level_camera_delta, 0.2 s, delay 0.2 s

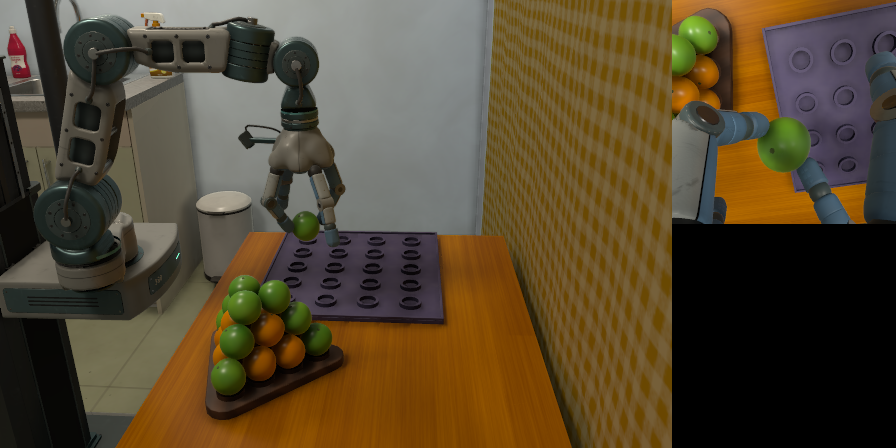R -64 393 1004, 0 100 0, 88 0 47, 42, tips 0 -31 157, 98 0 156, 0 30 157, -98 0 156. Base. Camera 580, -1 37 93, 100 3 0

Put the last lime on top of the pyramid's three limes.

R461472412500500500485t500504499i500500500m500492497r500500500 B500500500
